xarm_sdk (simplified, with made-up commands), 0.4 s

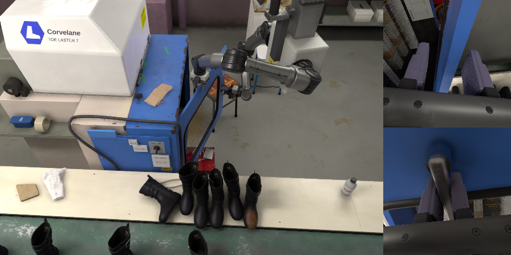R 263 -361 760, 82 -58 0, 0 0 -100, 14. L 492 -91 1054, 0 0 -100, -82 57 0, 45. Base. Camera 778 1254 2217, -11 -66 -74, -98 19 -2
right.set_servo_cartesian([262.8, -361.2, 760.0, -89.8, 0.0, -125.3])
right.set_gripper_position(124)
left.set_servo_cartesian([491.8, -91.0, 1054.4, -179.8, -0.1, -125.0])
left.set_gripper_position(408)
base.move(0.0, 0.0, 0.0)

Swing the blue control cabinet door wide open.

right.set_servo_cartesian([264.0, -360.5, 760.2, -89.8, 0.0, -124.9])
right.set_gripper_position(341)
left.set_servo_cartesian([492.0, -91.3, 1049.1, -179.8, -0.1, -124.5])
left.set_gripper_position(195)
